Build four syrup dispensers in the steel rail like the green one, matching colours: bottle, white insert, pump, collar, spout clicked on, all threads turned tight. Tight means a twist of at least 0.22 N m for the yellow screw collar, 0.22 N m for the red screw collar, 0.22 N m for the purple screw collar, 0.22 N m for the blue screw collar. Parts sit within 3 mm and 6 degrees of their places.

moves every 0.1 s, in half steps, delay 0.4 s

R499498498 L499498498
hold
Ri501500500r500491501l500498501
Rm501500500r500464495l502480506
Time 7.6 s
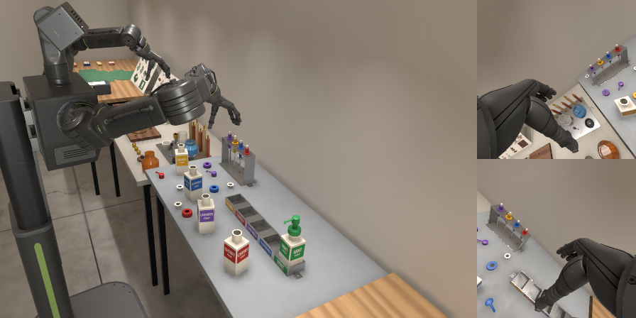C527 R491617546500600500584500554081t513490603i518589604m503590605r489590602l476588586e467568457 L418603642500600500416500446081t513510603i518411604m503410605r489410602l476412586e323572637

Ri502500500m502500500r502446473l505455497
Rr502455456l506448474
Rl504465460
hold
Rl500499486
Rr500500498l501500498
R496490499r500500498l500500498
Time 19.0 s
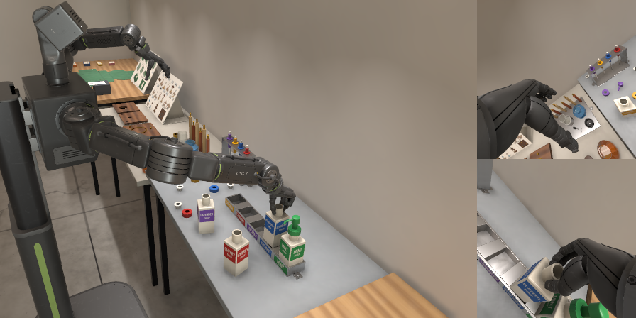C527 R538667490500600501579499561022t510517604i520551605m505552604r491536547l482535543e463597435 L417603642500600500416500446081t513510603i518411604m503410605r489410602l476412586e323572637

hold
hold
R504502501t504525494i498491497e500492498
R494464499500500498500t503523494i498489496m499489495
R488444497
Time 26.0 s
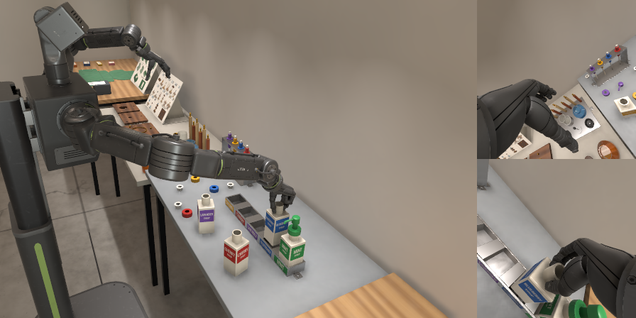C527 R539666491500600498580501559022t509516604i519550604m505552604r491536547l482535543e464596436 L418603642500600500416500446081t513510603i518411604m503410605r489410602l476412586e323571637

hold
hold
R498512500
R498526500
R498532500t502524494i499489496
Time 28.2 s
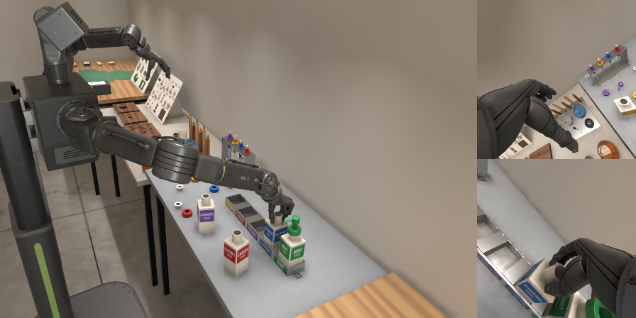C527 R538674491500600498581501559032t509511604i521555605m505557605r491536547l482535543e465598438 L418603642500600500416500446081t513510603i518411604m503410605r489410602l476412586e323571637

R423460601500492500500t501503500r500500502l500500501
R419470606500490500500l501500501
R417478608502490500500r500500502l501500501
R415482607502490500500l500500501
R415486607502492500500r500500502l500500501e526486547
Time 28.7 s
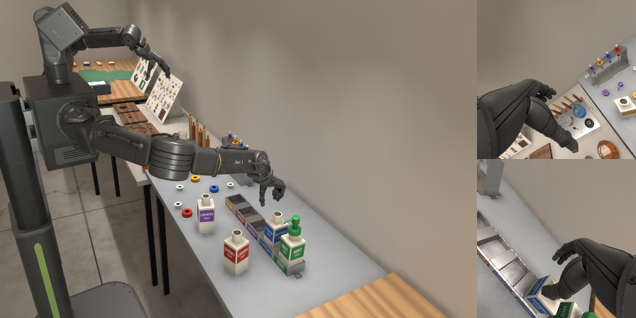C527 R528663504501600498578501562047t512509604i520568605m505569605r491534553l481533547e464595436 L418603642500600500416500446081t513510603i518411604m503410605r489410602l476412586e323571637

R415488607502492500500l500500501
R416490610501490502500
R416492610501490502500l501500501
R417494608500490500500e530494581
R417494608500490500500e528492591
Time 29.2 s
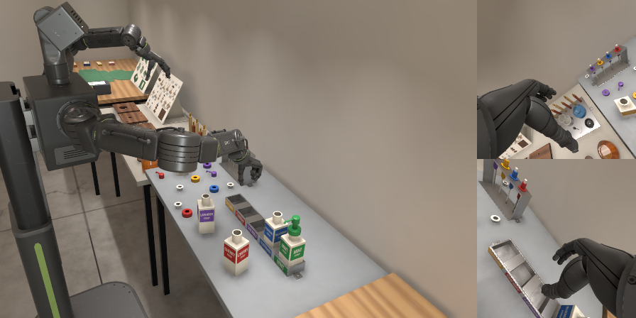C527 R511659527501600499574500567047t512509604i520568605m505569605r491534555l482533549e468592444 L418603642500600500416500446081t513510603i518411604m503410605r489410602l476412586e323571637

R415494607502490500500e524494598
R415496607502490500500e519494601
R415498607502490500500
R417500608500490500500
R417500608502490500500
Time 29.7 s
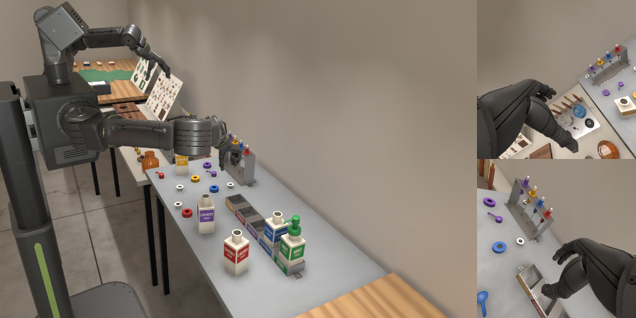C527 R493658551500600499569501573047t513509604i520568605m505569605r491534556l482533550e474591462 L418603642500600500416500446081t513510603i518411604m503410605r489410602l476412586e323571637

R417500608502492500500e495508616
R415502605502492500500e486504618
R417504606502492500500e478504620
R417506606502490500500
R417506606502490500500
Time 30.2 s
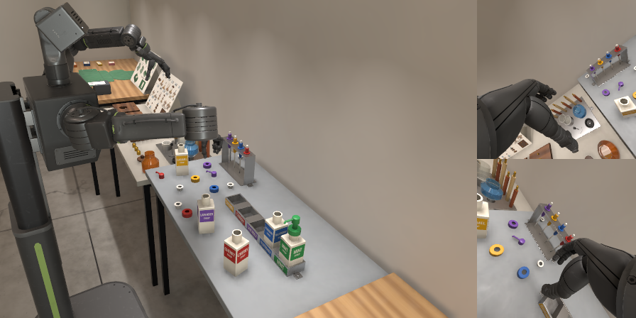C527 R476658575500600499564501577047t513509604i520568605m505569605r491534556l482533550e476592485 L418603642500600500416500446081t513510603i518411604m503410605r489410602l476412586e323571637

R417508606502490500500
R417512606502490500500e447520611
R420514602502490500500
R432520587
R445522567502494499500
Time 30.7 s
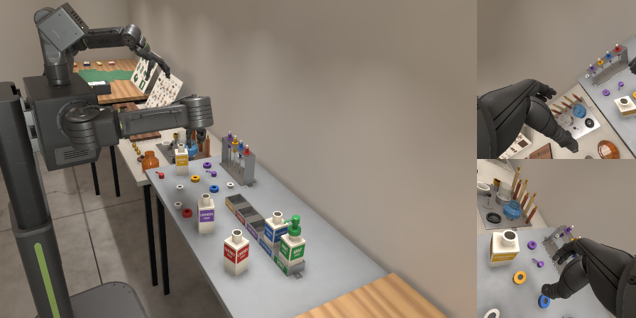C527 R458659598500600499558501581047t513509604i520568605m505569605r491534556l482533550e470594510 L418603642500600500416500446081t513510603i518411604m503410605r489410602l476412586e323572637

R468516538e470534538
R486508515e486520517
R498502501502500500500
hold
hold
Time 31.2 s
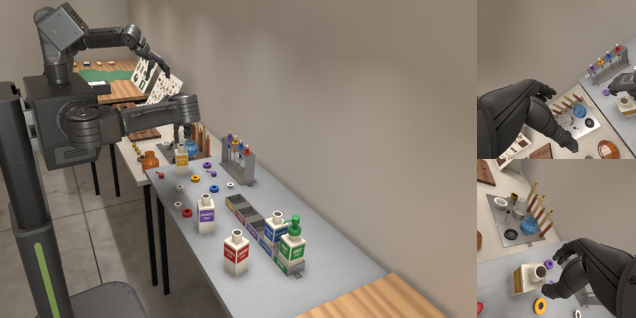C527 R444663616500600499554501584047t513509604i520568605m505569605r491534556l482533550e459599528 L417603643500600500416500446081t513510603i518411604m503410605r489410602l476412586e323571637

hold
hold
R501498494
R504498493
hold
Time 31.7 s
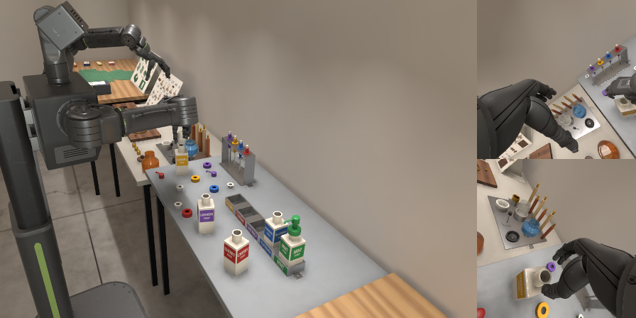C527 R444664617500600500554500584047t513509604i520568605m505569605r491534556l482533550e458600528 L418603642500600500416500446081t513510603i518411604m503410605r489410602l476412586e323571637

hold
hold
R497514497e498524501
R494530499e496546499
R495542497e494562499
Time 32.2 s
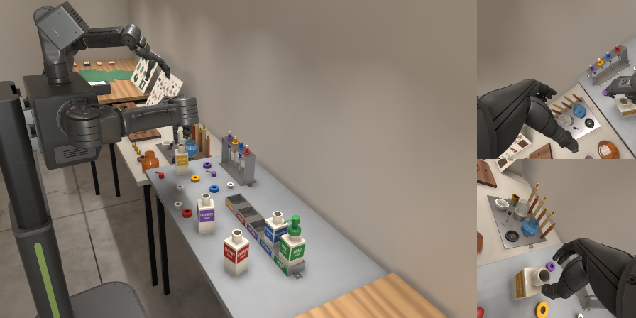C527 R444664616500600500554500584047t513509604i520568605m505569605r491534556l482533550e459600528 L418603642500600500416500446081t513510603i518411604m503410605r489410602l476412586e323571637

R497544497t500503500i500497500m500498500e493562496
R499536498t500506500i500495500m500496500e493550494
R499528498e493542496
Rt500505500i500496500m500496500e495532497
R499506496t500504500i500496500m500496500
Ri500496500m500496500
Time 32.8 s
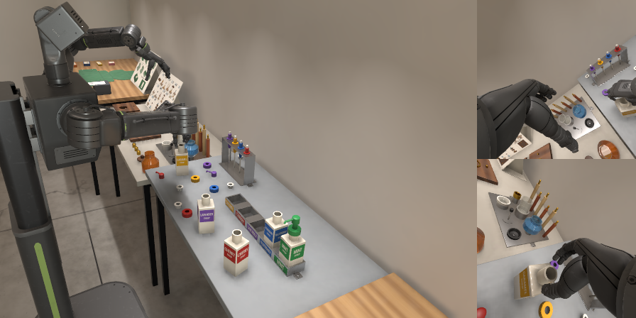C527 R444671616500600500554500584045t513510604i520567605m505568605r491534556l482533550e458611527 L418603642500600500416500446081t513510603i518411604m503410605r489410602l476412586e323571637

Rt500503500i500496500m500496500
Rt500503500i500496500m500496500
Rt500504500m500496500
Rt500504500i500496500m500496500
Rt500504500m500501500
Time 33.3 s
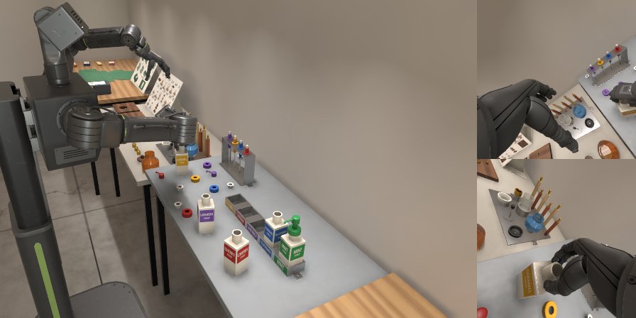C527 R444674616500600500554500584031t513517604i520560605m505562605r491534556l482533550e458615526 L418603642500600500416500446081t513510603i518411604m503410605r489410602l476412586e323571637

Ri500499500m500498500
R501496496t501512497i499496499m500494498r500500498l500500499
R501478494t502518495i499492498m500490497l500500498
R509460488500498500500t501514496i499493498m500492497r500500497
R528444468500496500500t501516496i499490498m499490497l501500498
R548440446500494500500t501518494i499490497m499489496r500500498l501500498
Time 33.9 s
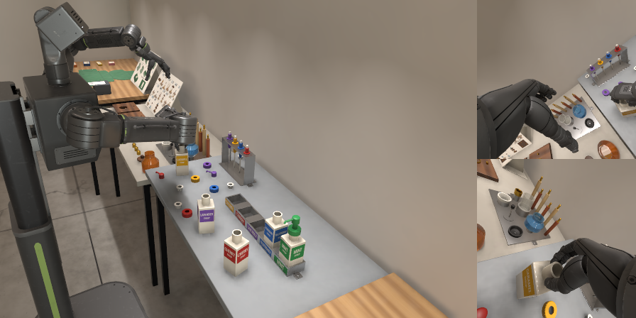C527 R444674616500600500554500584025t513521605i520557605m505559605r491534556l482533550e458615526 L418603642500600500416500446081t513510603i518411604m503410605r489410602l476412586e323571637

R568450424500492500500t502521493i499489497m499488496r500500498
R578458414500490500500m500489496r500500498l500500498
R584468407500488500500r500500498l500500498
R586474407500488500500r500500498e545474396
R586478405500488500500
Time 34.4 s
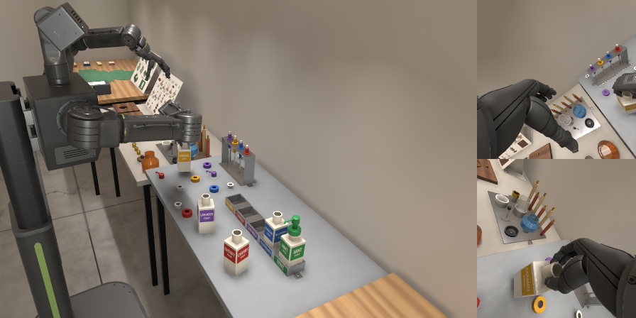C527 R450664609500600500551500586022t513522604i520556605m505557605r491534552l483533547e465610518 L418603642500600500416500446081t513510603i518411604m503410605r489410602l476412586e323571637

R586482405500490500500r500501498l500501498
R586484405500490502500
R586488405500490502500
R586490405500490500500e508484407
R586492405500488500500t501521493r500501499l500501500
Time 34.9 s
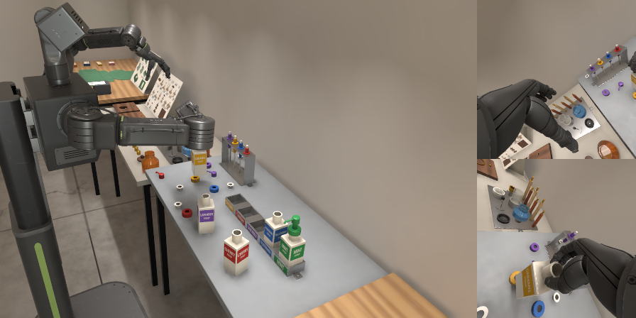C527 R469659590500600500544500590022t513522604i520556605m505557605r492534550l482533544e475605495 L418603642500600500416500446081t513510603i518411604m503410605r489410602l476412586e323572637

R586494405498488500500
R586498405498490500500
R586504407500490500500
R581510410500490500500
R569518424500492500500
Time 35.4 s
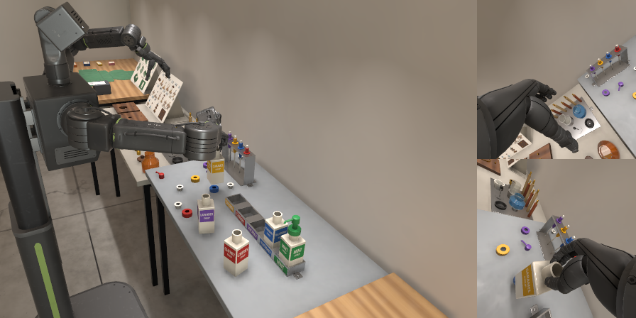C527 R488657570500600500536500593022t513522604i520556605m505557605r492535548l482535543e476603473 L418603642500600500416500446081t513510603i518411604m503410605r489410602l476412586e323571637

R551522442500494500500
R528518468
R512510484499498498500
R501500496
hold
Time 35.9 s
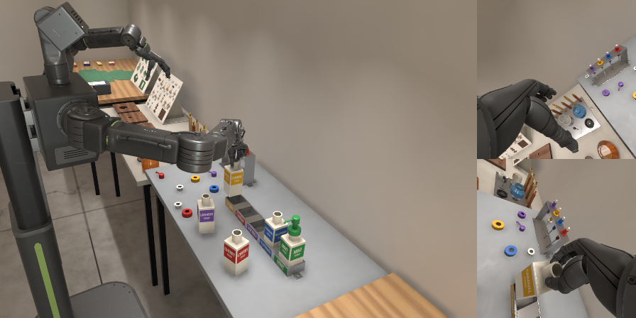C527 R504660553500600500530500595022t513522604i520556605m505557605r492535548l482535543e474604460 L418603642500600500416500446081t513510603i518411604m503410605r489410602l476412586e323571637

R496496499500500500500
hold
hold
R498498500500502498500
hold
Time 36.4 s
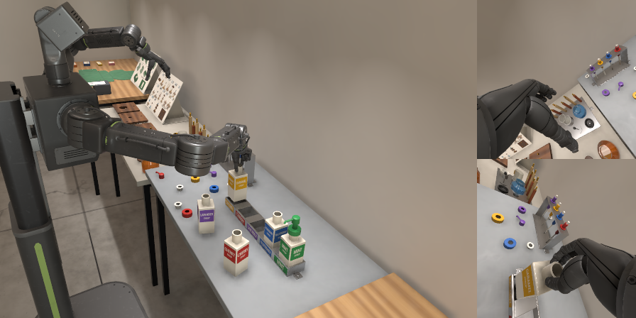C527 R506662551500600500529500596022t513522604i520556605m505557605r492535548l482535543e474605460 L418603642500600500416500446081t513510603i518411604m503410605r489410602l476412586e323571637

R496506499e500496500
R496512499
R497520497500500498500
R499524498
R499532498
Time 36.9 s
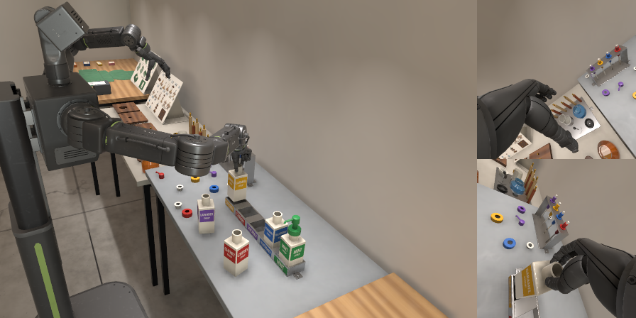C527 R506662551501600500530500595022t513522604i520556605m505557605r492535548l482535543e474605460 L418603642500600500416500446081t513510603i518411604m503410605r489410602l476412586e323571637

R498538500t503521493i498489497r500501499
R498536500
R498528500
R499514498
hold
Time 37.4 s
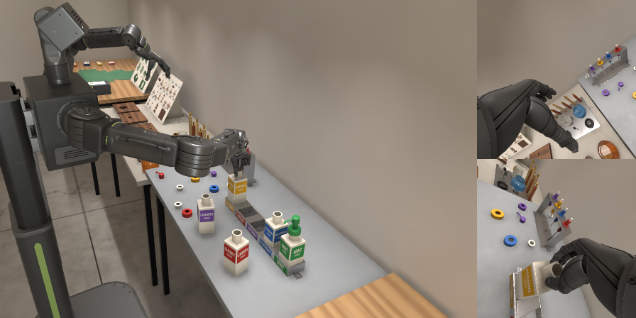C527 R506668551502600500530500595022t513522604i520556605m505557605r492535548l482535543e474607460 L418603642500600500416500446081t513510603i518411604m503410605r489410602l476412586e323572637

hold
hold
hold
R498498500
R496498501
hold
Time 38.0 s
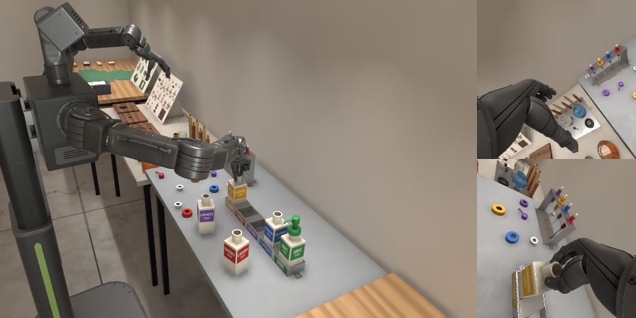C527 R506672551502600500530500595022t513522604i520556605m505557605r492536547l482535543e474609461 L418603642500600500416500446081t513510603i518411604m503410605r489410602l476412586e323572637

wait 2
R498500500502502500500t501516495i498491497m500492497
Rt500506499i499497499m500497499
Rt500499500i500501500m500501500
R499500498500500500500i501502500
Rt501499500i500502500m500502500
R499496498t501498500i500502500m500502500
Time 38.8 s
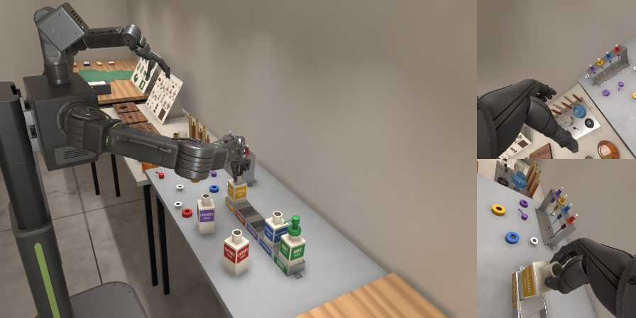C527 R506672551502600501530499595023t513521604i520556605m505557605r492536547l482535543e474609461 L418603642500600500416500446081t513510603i518411604m503410605r489410602l476412586e323572637

R497478497t501494500i500506500m500506500r500499501l500499501
R494458492500498500500t500489500i500510500m500510500r500500503l500500502
R478448472t500491500m500508500r500499503l500498504
R459452447500496500500t499495500r500498504l500499503
R442460424500494502500r500498505e474472418
R431472410500494502500r500499504l501499502
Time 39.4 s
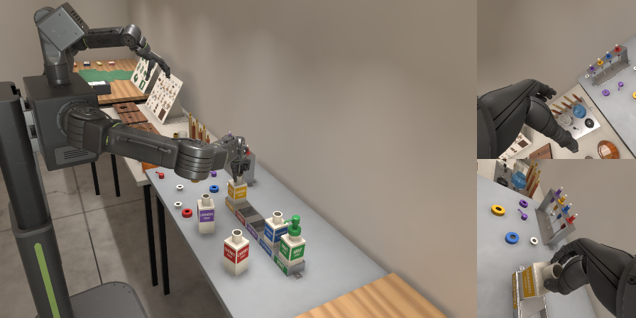C527 R505671551501600500530499595033t513517605i520561605m505562605r492536548l482535543e474608460 L418603642500600500416500446081t513510603i518411604m503410605r489410602l476412586e323572637

R425484402500494502500r500500503l501499502
R423492401500492502500l501499502
R423498401500492502500r500500501
R424502404499492504500l500500501
R434508416499494504500
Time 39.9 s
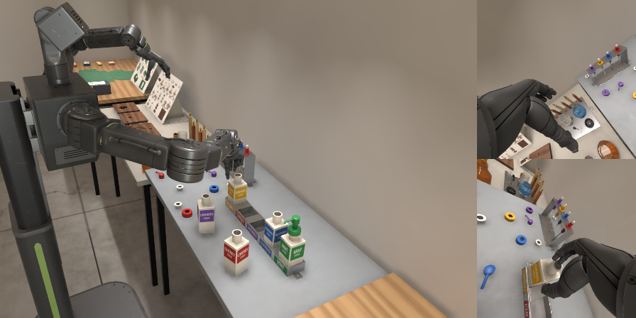C527 R496662538502600501527499596046t513510605i520568605m505569605r492534554l482533548e468603443 L418603642500600500416500446081t513510603i518411604m503410605r489410602l476412586e323572637

R448510434
R468510460
Rl500500501
hold
hold
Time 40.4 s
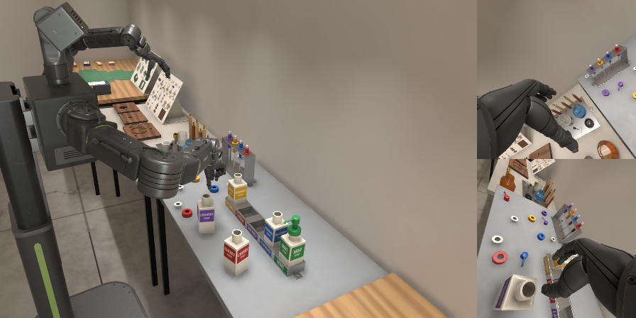C527 R481662518501600501523499597046t513510605i520568605m505569605r492534555l482532549e455601425 L418603642500600500416500446081t513510603i518411604m503410605r489410602l476412586e323571637

R498498500500498500500
hold
hold
R499500498
hold
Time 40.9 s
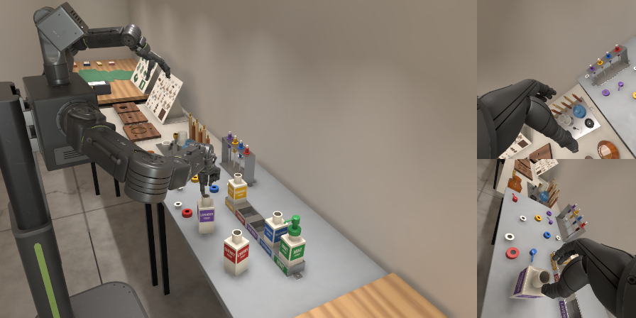C527 R478663515500600500522500598046t513510605i520568605m505569605r492534555l482532550e453601423 L418603642500600500416500446081t513510603i518411604m503410605r489410602l476412586e323571637

R499502498
R499516498
R499532496
R497546495
R499546498t500503500i500497500m500497500
R499540498t500505500i500495500m500495500
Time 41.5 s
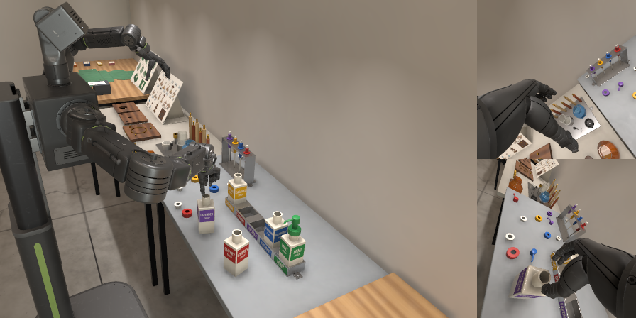C527 R478663515500600501521500598046t513510605i520568605m505569605r492534555l482532550e453601423 L418603642500600500416500446081t513510603i518411604m503410605r489410602l476412586e323571637

R498528500i500495500
R496516499498502500500t500505500i500495500m500495500
Rt500504500i500495500m500495500
Rt500504500i500495500m500495500
Rt500504500i500495500m501495500
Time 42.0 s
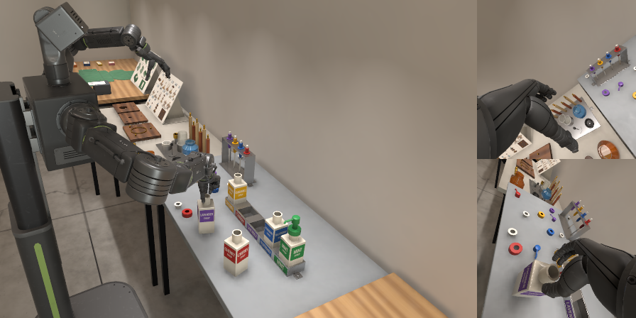C527 R478672514500600500521500598040t513513605i520565605m505566605r492534555l482532550e454603425 L418603642500600500416500446081t513510603i518411604m503410605r489410602l476412586e323571637

Rt500505500i500495500m501495500
Rt500505500i500495500m500495500
Rt500501500i500499500m500499500
Rt501509498i499496499m500496498l500501499
Rt501517495i499493498m500492497r500500498l501500498
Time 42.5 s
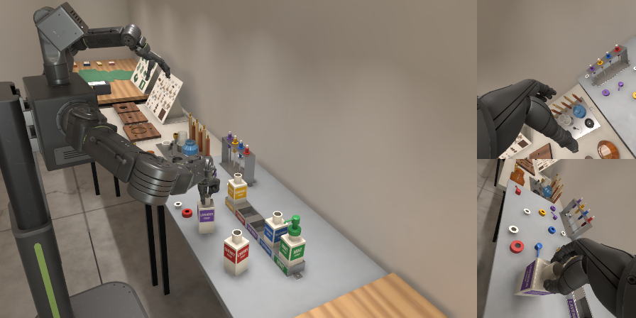C527 R478674514500600500522500598028t513518605i520558605m505559606r492534555l482532550e454604425 L418603642500600500416500446081t513510603i518411604m503410605r489410602l476412586e323571637

R500496498t502523492i498489496m499489495
R502476499500498500500r500500497l501500498
R513454499t502522493i498488496m499487495l501500498
R542440496500492500500r500500498
R574438493500486500500r500500498l500500498
R601448489502482500500
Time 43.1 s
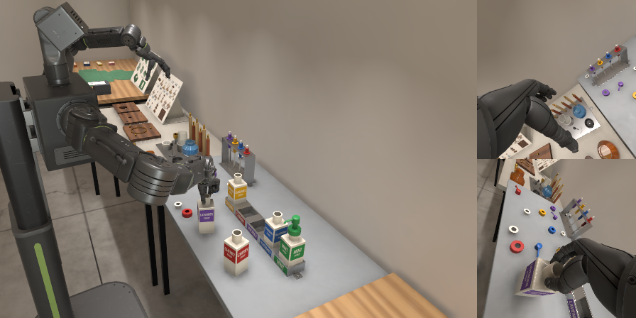C527 R478674514500600499522501598023t513522604i520556605m505557605r492534554l483533548e454603425 L418603642500600500416500446081t513510603i518411604m503410605r489410602l476412586e323571637

R616460489502480500500t501522493r500500498l500500498e534494537
R624472488502478499500e540496547
R626480489500478498500r500500498l500501498
R626488489500478498500
R622494490499480498500
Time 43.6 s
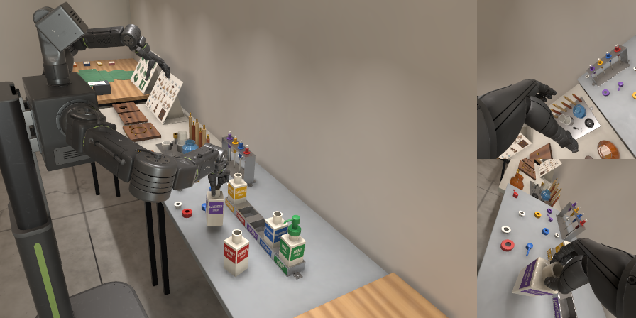C527 R491663513499600500514500599022t513521604i520556605m504556605r492534551l483533546e457602427 L418603642500600500416500446081t513510603i518411604m503410605r489410602l476412586e323571637

R603506490499482498500r499501499l500501499
R578514492499486498500
R545514494
hold
Rt500522493r500501499
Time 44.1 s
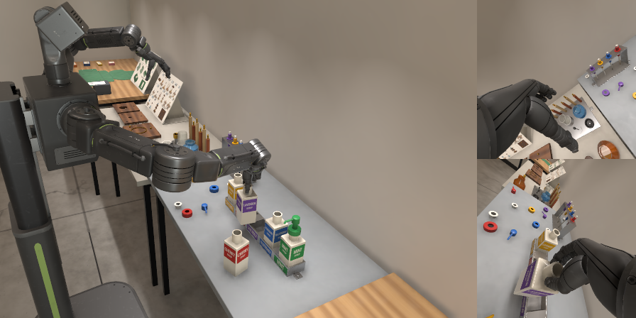C527 R518660511499600500498500600022t513521604i520556605m504556605r492533549l482534544e467603442 L418603642500600500416500446081t513510603i518411604m503410605r489410602l476412586e323571637

hold
hold
R498498500499494498500
R498498500499488498500
R498504500499488498500
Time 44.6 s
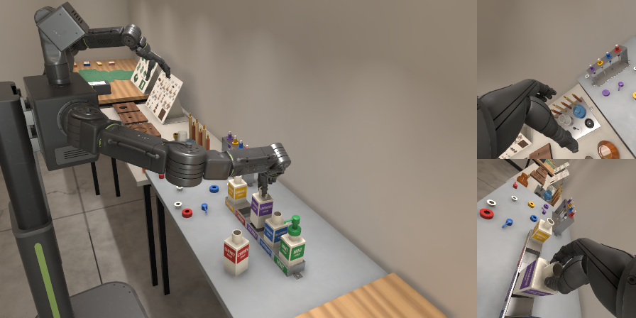C527 R527662510500600500493500600022t513521604i520556605m504556605r491535548l482534543e470605448 L418603642500600500416500446081t513510603i518411604m503410605r489410602l476412586e323571637

R498512500
R498520500
R498524500
R498532500
R496538499
